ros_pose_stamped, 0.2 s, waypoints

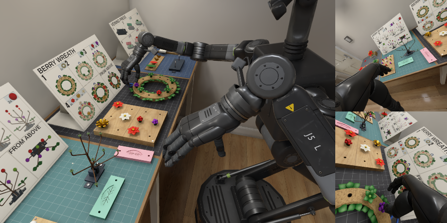R 618 -331 71, 0 0 -100, 81 58 0, 34, tips 15 22 124, 24 72 126, 7 71 125, -10 40 66, -21 40 59. L 402 337 271, 0 0 -100, -100 0 0, 96, tips 15 12 123, 21 -106 124, 4 -106 125, -13 -107 122, -28 -104 102. Base. Camera 480 663 633, -4 -80 -61, -100 4 2
right_pose: {position: {x: 0.6182, y: -0.3311, z: 0.0713}, orientation: {x: 0.456, y: 0.890, z: -0.002, w: 0.000}}
right_gripper: {position: 0.0342}
right_thumb: {thumb_x: 0.0154, thumb_y: 0.0222, thumb_z: 0.1243}
right_index: {index_x: 0.0237, index_y: 0.0716, index_z: 0.1258}
right_middle: {middle_x: 0.0065, middle_y: 0.0711, middle_z: 0.1247}
right_ring: {ring_x: -0.0098, ring_y: 0.0404, ring_z: 0.0657}
right_little: {little_x: -0.0211, little_y: 0.0396, little_z: 0.0592}
left_pose: {position: {x: 0.4019, y: 0.3372, z: 0.2708}, orientation: {x: 0.707, y: -0.707, z: -0.001, w: 0.001}}
left_gripper: {position: 0.0960}
left_thumb: {thumb_x: 0.0151, thumb_y: 0.0120, thumb_z: 0.1231}
left_index: {index_x: 0.0211, index_y: -0.1057, index_z: 0.1242}
left_middle: {middle_x: 0.0040, middle_y: -0.1062, middle_z: 0.1253}
left_ring: {ring_x: -0.0125, ring_y: -0.1069, ring_z: 0.1215}
left_little: {little_x: -0.0281, little_y: -0.1044, little_z: 0.1022}
base: {forward: 0.0000, left: 0.0000, turn_left: 0.000}

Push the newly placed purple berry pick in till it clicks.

right_pose: {position: {x: 0.6178, y: -0.3311, z: 0.0600}, orientation: {x: 0.456, y: 0.890, z: -0.001, w: 0.001}}
right_thumb: {thumb_x: 0.0154, thumb_y: 0.0218, thumb_z: 0.1243}
right_middle: {middle_x: 0.0065, middle_y: 0.0716, middle_z: 0.1247}
right_ring: {ring_x: -0.0098, ring_y: 0.0404, ring_z: 0.0658}
right_little: {little_x: -0.0208, little_y: 0.0396, little_z: 0.0594}
left_pose: {position: {x: 0.4009, y: 0.3373, z: 0.2713}, orientation: {x: 0.707, y: -0.707, z: -0.001, w: 0.001}}
base: {forward: -0.0001, left: 0.0000, turn_left: 0.000}
